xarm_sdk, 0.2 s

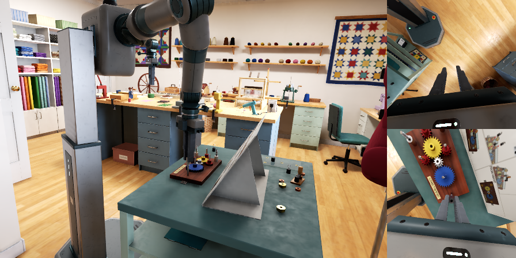R 150 -512 95, 0 0 -100, -6 -100 0, 17. L 440 279 339, 0 0 -100, 21 98 0, 31. Base. Camera -433 -1224 442, 63 74 -24, 77 -64 4
right.set_servo_cartesian([150.0, -512.0, 95.2, 180.0, 0.1, -3.5])
right.set_gripper_position(111)
left.set_servo_cartesian([439.6, 278.7, 339.1, 179.8, -0.1, 168.0])
left.set_gripper_position(203)
base.move(0.0, 0.0, 0.0)

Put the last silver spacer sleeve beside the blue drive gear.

right.set_servo_cartesian([149.9, -512.3, 82.0, 180.0, 0.1, -3.5])
right.set_gripper_position(0)
left.set_servo_cartesian([439.5, 278.8, 339.1, 179.8, -0.1, 168.0])
